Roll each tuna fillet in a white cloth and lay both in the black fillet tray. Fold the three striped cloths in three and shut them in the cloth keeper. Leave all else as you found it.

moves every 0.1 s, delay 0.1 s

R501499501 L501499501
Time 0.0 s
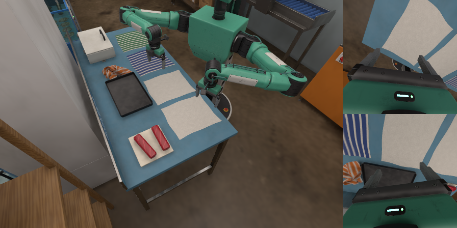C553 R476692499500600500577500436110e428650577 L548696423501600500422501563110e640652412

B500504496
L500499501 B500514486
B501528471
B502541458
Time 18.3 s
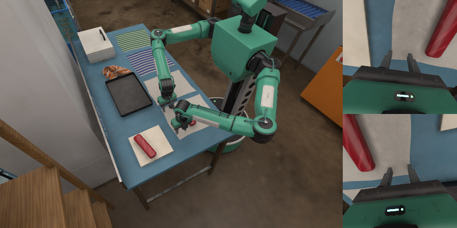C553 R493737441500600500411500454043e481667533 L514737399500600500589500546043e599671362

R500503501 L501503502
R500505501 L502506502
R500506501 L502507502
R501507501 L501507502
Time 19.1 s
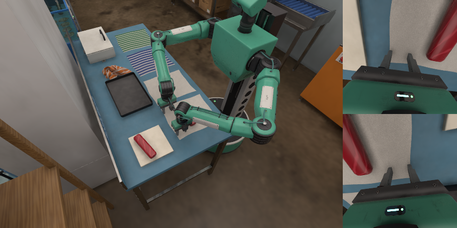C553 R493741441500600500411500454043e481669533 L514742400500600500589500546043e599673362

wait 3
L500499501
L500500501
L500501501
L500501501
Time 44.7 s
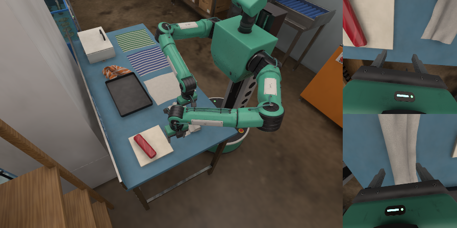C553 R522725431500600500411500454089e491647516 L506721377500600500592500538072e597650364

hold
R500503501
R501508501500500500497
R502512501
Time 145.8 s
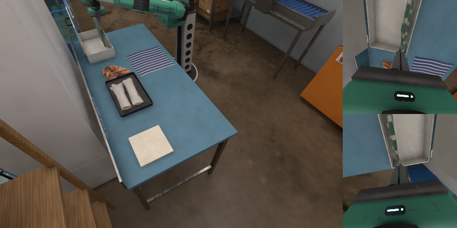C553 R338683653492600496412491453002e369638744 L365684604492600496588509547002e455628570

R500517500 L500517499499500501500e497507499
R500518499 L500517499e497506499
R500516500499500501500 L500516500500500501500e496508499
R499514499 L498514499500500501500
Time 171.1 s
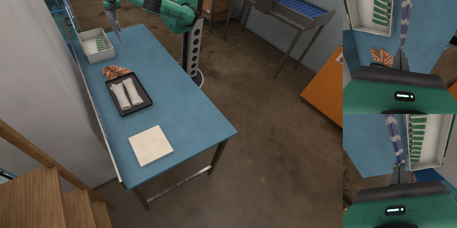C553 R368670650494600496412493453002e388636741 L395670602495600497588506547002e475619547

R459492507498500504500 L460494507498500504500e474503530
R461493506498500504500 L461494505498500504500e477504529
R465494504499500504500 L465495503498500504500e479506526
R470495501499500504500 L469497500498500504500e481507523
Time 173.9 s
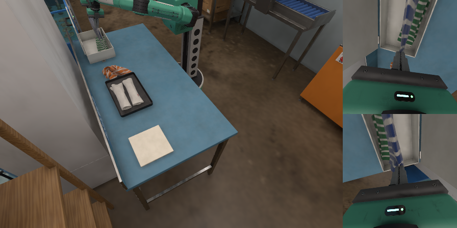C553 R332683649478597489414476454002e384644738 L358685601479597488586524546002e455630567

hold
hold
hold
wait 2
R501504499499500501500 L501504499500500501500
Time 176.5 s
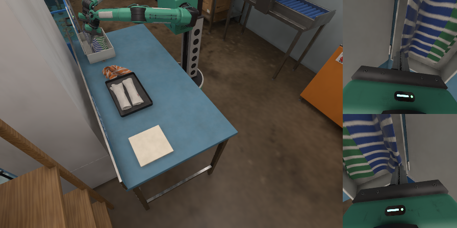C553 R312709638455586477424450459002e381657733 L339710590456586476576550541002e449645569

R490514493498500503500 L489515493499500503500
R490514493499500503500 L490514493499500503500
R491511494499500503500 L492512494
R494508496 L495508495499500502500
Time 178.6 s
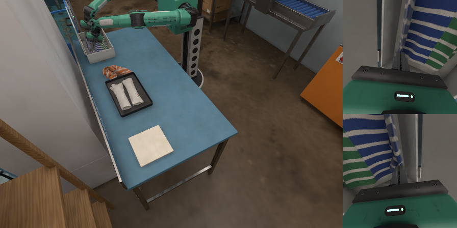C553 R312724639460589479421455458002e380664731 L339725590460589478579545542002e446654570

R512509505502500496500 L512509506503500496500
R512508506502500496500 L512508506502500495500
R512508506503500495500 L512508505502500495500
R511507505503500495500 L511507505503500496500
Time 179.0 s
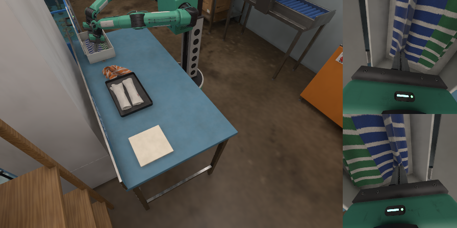C553 R317729641465592482419461457002e380665733 L344730593466592481582538543002e446655569

R511507504503500495500 L511507504503500496500
R511505505502500496500 L511506505502500496500
R510504505502500497500e500500499 L511504505502500497500
R510502505501500498500e500497500 L511502505501500497500
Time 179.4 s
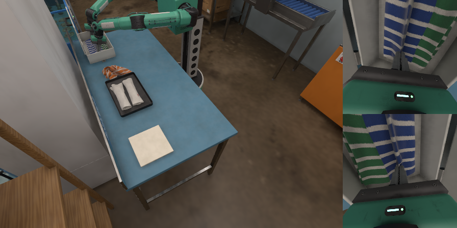C553 R321732643472595485416468456002e380666733 L348733595472595485584532545002e447656568

R510501504501500498500e501499503 L510501504501500498500
R509500504 L508501504
R507501503 L507501502
L505500501
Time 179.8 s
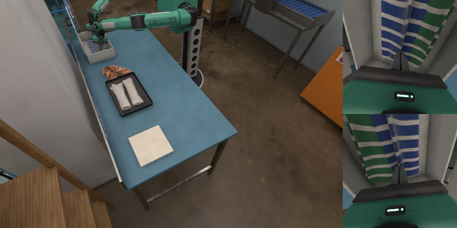C553 R325733645474596486416470455002e381665735 L351734597474596486584530545002e447656567

hold
R501498500
hold
R502498500500500500510 L501499500500500500507
R502498500501500500508 L502499500501500499500
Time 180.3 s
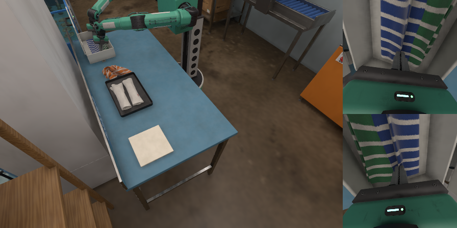C553 R325733645474596486416471455006e381665735 L352734597474596486584530545002e448656566

R502499500501500499508 L503499501501500499516
R503499500501500498500 L503499501501500498500
R505499501501500497500 L504499501501500497500
R505498502502500496500 L505499502502500496500
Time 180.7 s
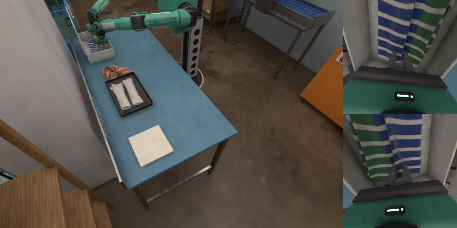C553 R326733645476596487415473455020e381665735 L352734597477596487585527545020e447656566

R506499503503500495503 L507499503503500495503
R507499503504500494500 L508499503504500494500
R508499504504500494500 L508499503504500494500
R507499503504500494500 L507499503504500494500
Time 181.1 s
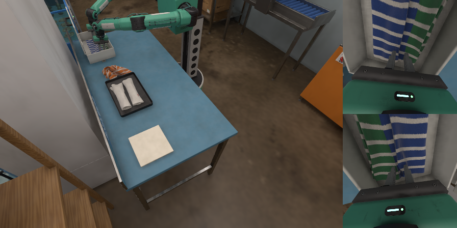C553 R328733647484598492413482454023e380665733 L355734599485598492587518546023e447658567

R506498503503500494500 L507499503503500494500
R505495501502500496500 L505496501502500496500
R504492501502500497503 L504492501502500497503
R503486501502500498500 L503486500
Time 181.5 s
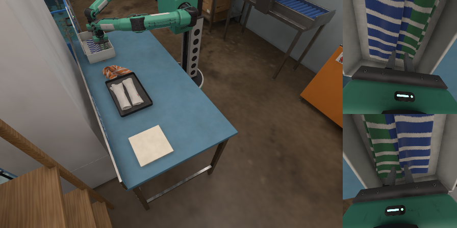C553 R330732648492600495412490453024e380664731 L357734600492600495588509547023e446659568

R503482501501500498500 L503482500501500498500
R503480501501500498500 L503480500501500498500e499492506
R502480501 L503480501501500498500
R502478500501500499500 L502478501
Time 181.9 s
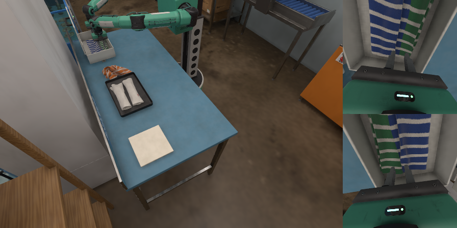C553 R331725648495600497412494453026e380662731 L357727600495600497588506547026e446656568

R502477500501500498503 L502477500501500498503
R502476500502500498500 L503477499501500498500
R502475500502500498500e500489491 L503476500501500498500
R503477500501500498500e501488494 L503476501501500498500
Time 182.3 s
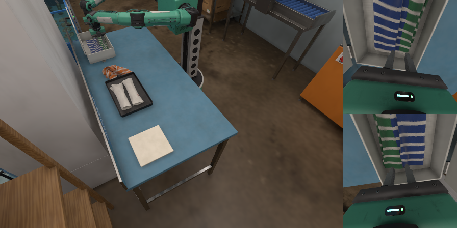C553 R331716648497600499412497453029e380658730 L358717600498600498588503547029e447653569

R502478500 L502478501
R502484500501500499500 L502484500501501499500
R502488499 L502489500
hold
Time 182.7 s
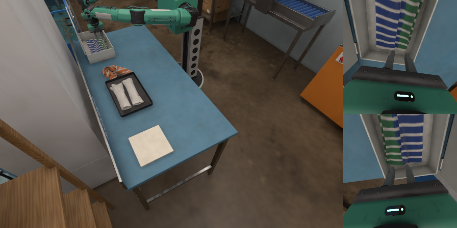C553 R331708648500600500412499453029e381654728 L358709600500600500588500547029e447649571

hold
R501499501 L502499500
hold
hold
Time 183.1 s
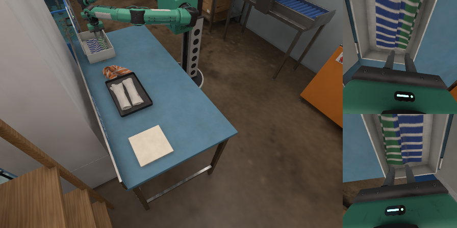C553 R331707649500600500412500453029e381653728 L358708601500600500588500547029e447649571

hold
R505496496500500500503 L506496495500500500503
R508493492500500500504 L511493490500500500504
R512490488 L516491485e509491484
R515489486 L518491482
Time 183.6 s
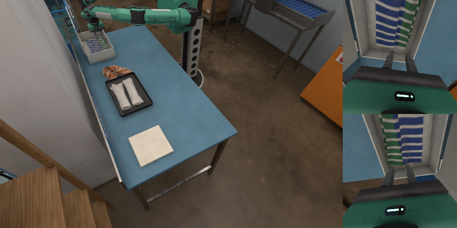C553 R332706647500600500412500453033e381652727 L360707599500600500588500547033e448647568

R517489483 L521490480
R518489480500500500503 L523490477500500500504
R519488478 L525490474
R520488477 L526490474e520492474
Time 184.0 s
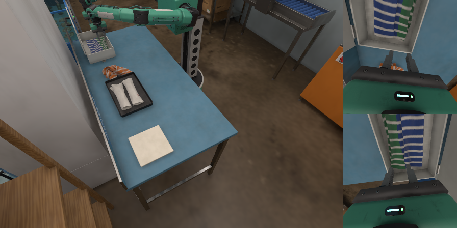C553 R339702640500600500412500453036e381650724 L368704590500600500588500547037e455643557

R521490475 L526491474e521491476
R521492475500500500504 L526492474500500500503
R519494474 L524494474
R519495473 L523496474
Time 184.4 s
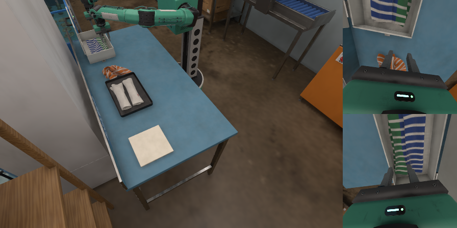C553 R347698629500600500412500453040e381648716 L378700578500600500588500547040e465639545

R519498471 L524499474e520500480
R521501469 L525501473e522500480
R523503464 L526504470e524502479
R525504460 L527506468e525505479
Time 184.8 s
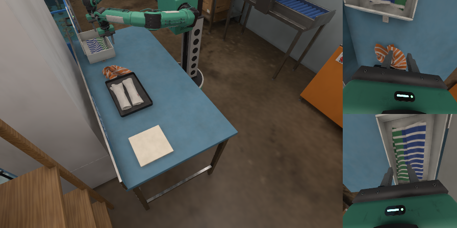C553 R355697617500600500412500453040e382647706 L388700567500600500588500547040e476638535

R526505457 L527507467e527506479
R526506457500500500503 L527508468500500500503e525507481
R525506459 L525508470e525507483
R524506461 L524509472e523508485
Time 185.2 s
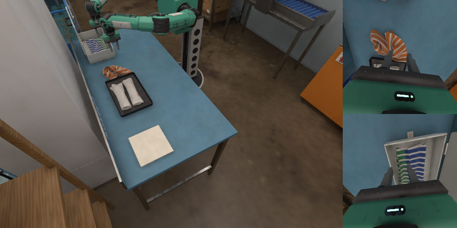C553 R365700598500600501412500453043e385648689 L399703553500600500588500547041e488640525

R521505466 L521508475e519507488
R518504472 L518506480
R513503481 L512504487
R508502488 L508503492
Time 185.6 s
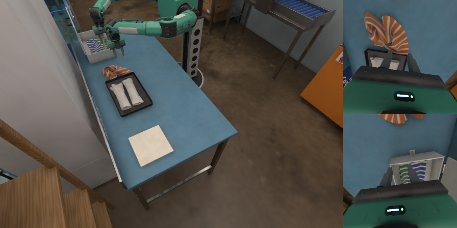C553 R374703582500600501412501453043e391650674 L408707541500600500588500547043e498642519

R503500495 L504501497
hold
hold
hold
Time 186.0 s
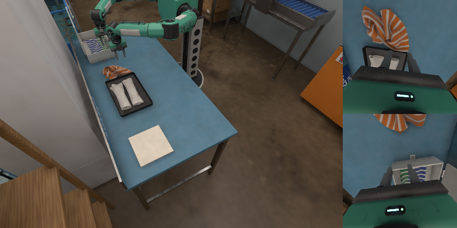C553 R376703578500600501412501453043e392650671 L410708539500600500588500547043e501643517

hold
hold
R500500503 L500498503
R500500504 L499498503
hold
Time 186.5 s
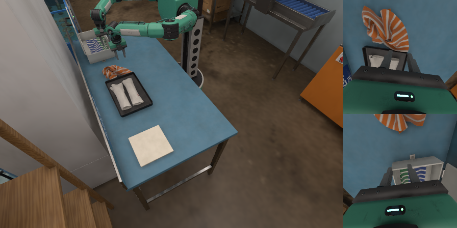C553 R376703579500600501412500453043e392650671 L410708539500600500588500547043e501643518

hold
hold
L504507502499497500500
L508516502499495500500
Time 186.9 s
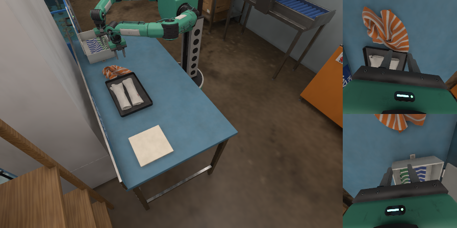C553 R376704579500600501412500453043e392650671 L410708539500600500588500547043e500643518

L511523502500494500500
L513527502500493500500e506511495
L513531503500493500500e504510496
L512530503500493500500
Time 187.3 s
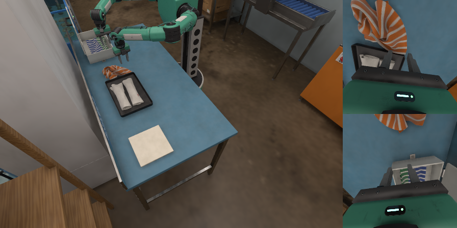C553 R376704579500600501412500453043e392650671 L415719539500600500583500556043e503647516

L510528502500494500500
L507525502500496500500
L504521501
L503518502
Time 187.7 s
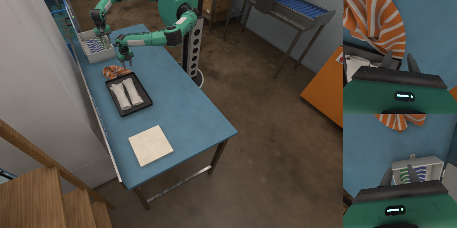C553 R376704579500600501412500453043e392650671 L418732540500600500579500562043e505651514

L502517502
L502516502e495506501
L501514501e495506501
L501511501e495506501
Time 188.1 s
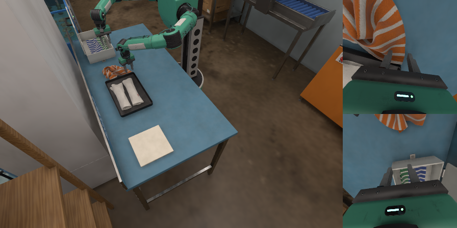C553 R376704579500600501412500453043e392650671 L419739540500600500579500562043e504655514

L501509501e495506501
L501506501e496504501
hold
hold
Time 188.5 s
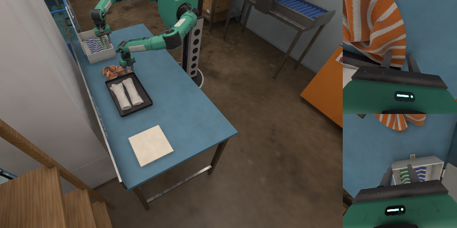C553 R376704579500600501412500453043e392650671 L419743540500600500579500561043e503656514

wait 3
L501501502500500500497
L502501503500500500493
L503501503
L503501503501500500493
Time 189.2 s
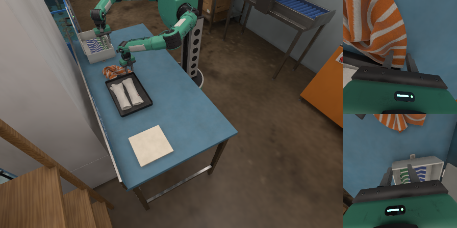C553 R376703579500600501412500453043e392650671 L419743540500600499579501561036e503656514

L503501503
L503501503500500499496
L503501503
L503501503500500499496
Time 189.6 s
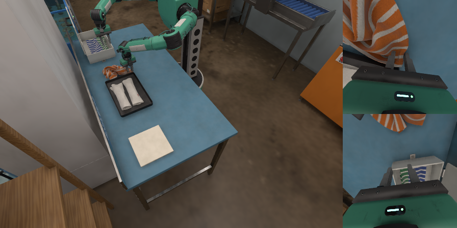C553 R376704579500600501412500453043e392650671 L420743541500600499579501561025e504656514

L503501503
L504501503501500500495
L504501503
L503501503500500500496
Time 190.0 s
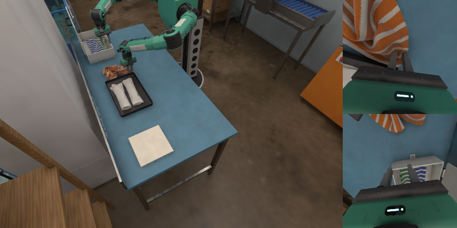C553 R376704579500600501412500453043e392650671 L421743542500600500579500561017e504656513

L503501503
L503501503500500499496
L503501503
L503501503501499500497
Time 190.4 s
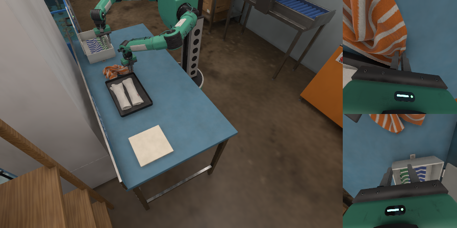C553 R376704579500600501412500453043e392650671 L422743542500600499579500561008e505656513

L503501503
L503501502500500500500
L503501503
L503501503
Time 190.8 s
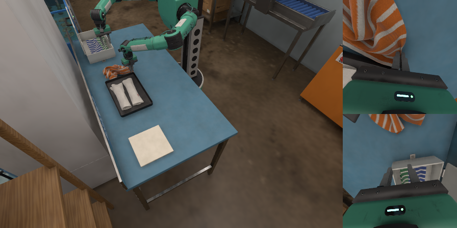C553 R376703579500600501412500453043e392650671 L423743543499600500579501562003e506656513

hold
hold
hold
R503498503498500499503 L502496503
R506498505496500498500 L503490504500500500500
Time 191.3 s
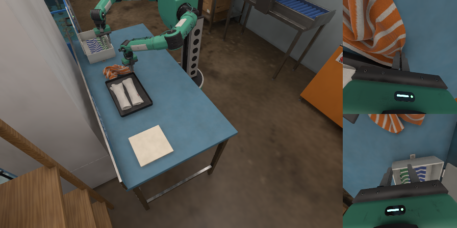C553 R376704579500600501412500453043e392650671 L423743543499600500579501562003e506656513

R508498507494500497500 L503481506499500501500
R510498509493500497500 L503475507499500502500e505488500
R513497509492500496500 L504472507498500503500e507486500
R514497509491500495503 L505471507498500503500e508487500
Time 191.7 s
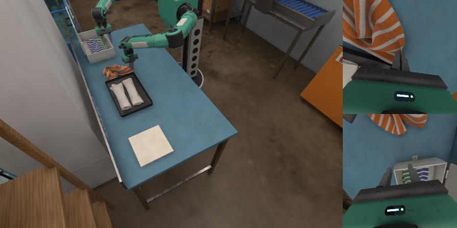C553 R379703581504600493412500453046e388651678 L424736545498600499579502562003e508653513

R515498509490500494500 L506471506498501503500e508490500
R515497510490500494500 L506469506498501503500e509489500
R516498510490500494500e491508526 L507467506498501503500e511487500
R517497509489500494503 L507465507498502504500e512487500
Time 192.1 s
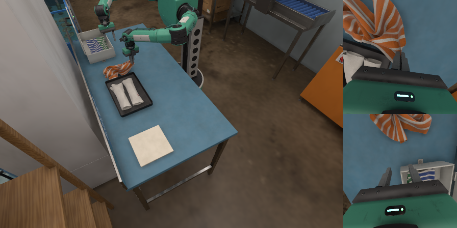C553 R385702585511597479412500453049e384654690 L426724547493600496579508561003e513647512

R517497508490500494500 L508463507497503504500e513488500
R516498508490500494500 L509462507497503505500e513488501
R516499507490500494500 L508463506497503505500e514487501
R516499507490500494500 L508463506496503505500
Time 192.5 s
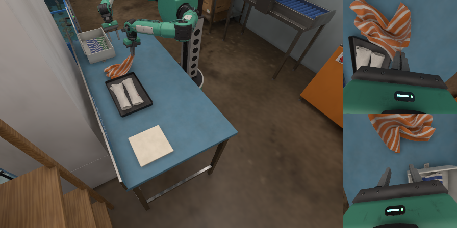C553 R392702588519591464412500453052e381658701 L430708550486599493580516558003e520642512

R518500506490500494500 L509463506496503504500
R520501506489500494504 L509463505497502504500
R521503506489500494500 L510463503497502505500
R522502506488500493504 L510463503496503505500e515487503
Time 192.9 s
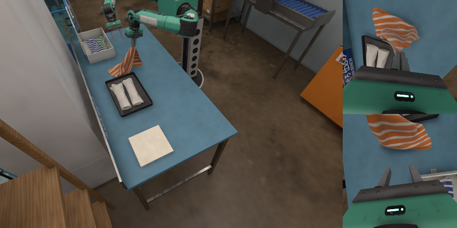C553 R400702590526583450412500453053e379665710 L433693552479597488581524554003e526637513

R522502506488499493500 L510463503496503505500
R522503506488499493500 L510463503496502505500
R522503505488500493500 L510465502497502504500
R522503505489500494500 L509467501497502504500
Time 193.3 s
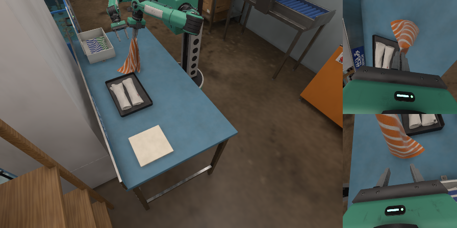C553 R409703592534570437412500453057e379674719 L437677552471594484581533549003e533632514

R521503505489500494500 L508468501497501504500
R519503505489500494504 L508468501497501504500e509490504
R518503505491500495500 L508467501497501503500
R516503504492500495504 L509467501497502503500
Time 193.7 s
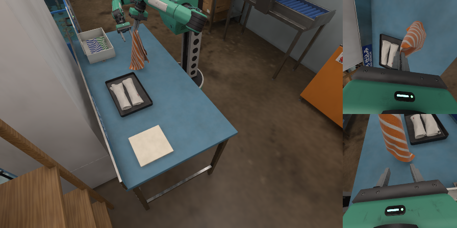C553 R417705593539555426412500453059e380683725 L440663552465592481580540545003e538629515

R513502503493500496500 L508470501497502503500
R511502503494500497500 L507474500498501503500
R508501502496500498500 L505480501499500503500
R505500501497500498500 L503487501499500502500
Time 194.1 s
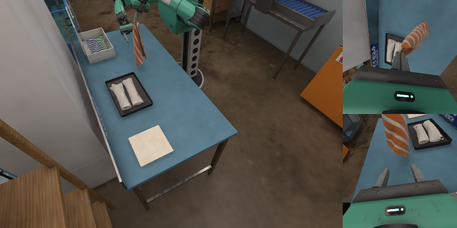C553 R423706594542545421412500453063e382690729 L444650552460589479579545542003e541626516

R503500501 L502494501
L501498501
hold
hold
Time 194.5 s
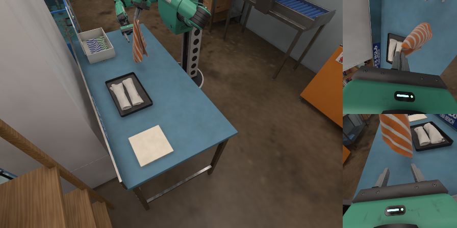C553 R424707595542542420412500453063e383691730 L444647552459588478578547542003e542626516

hold
hold
hold
hold
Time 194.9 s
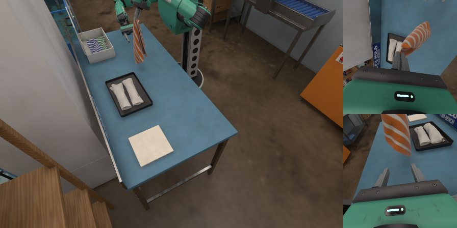C553 R424707595542542420412500453063e383691730 L444647552459588478578547542003e542626516

hold
hold
hold
hold
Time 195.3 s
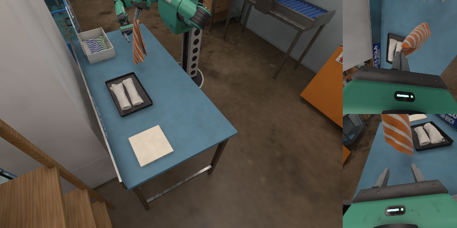C553 R424707595542542420412500453063e383691730 L444647552459588478578547542003e542626516

hold
hold
hold
hold
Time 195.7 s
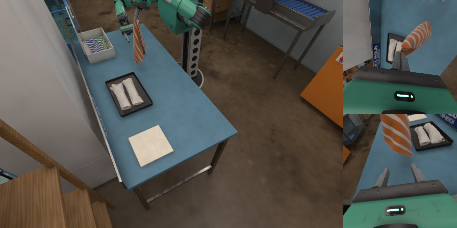C553 R424707595542542420412500453063e383691730 L444647552459588478578547542003e542626516

hold
hold
hold
hold
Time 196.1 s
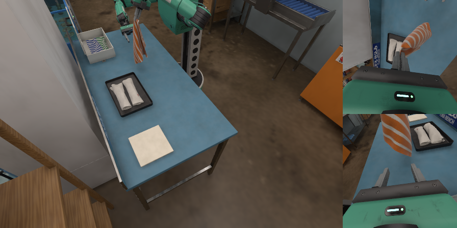C553 R424707595542542420412500453063e383691730 L444647552459588478578547542003e542626516

hold
hold
hold
hold
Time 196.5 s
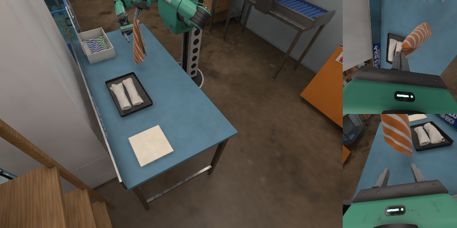C553 R424707595542542420412500453063e383691730 L444647552459588478578547542003e542626516

hold
hold
hold
hold
